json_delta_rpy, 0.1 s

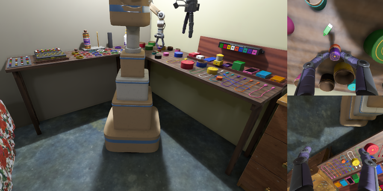R 307 -338 1035, 0 0 -100, 0 100 0, 126, tips 0 -74 146, 0 74 147. L 256 509 776, 3 -2 -100, -74 68 -3, 25, tips 0 21 146, 0 -21 147. Base. Camera 82 -1216 1142, 1 87 -49, 100 1 3

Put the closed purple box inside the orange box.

{"left": {"position": {"x": 0.9, "y": -0.6, "z": -2.9}, "grip": 0.08}}
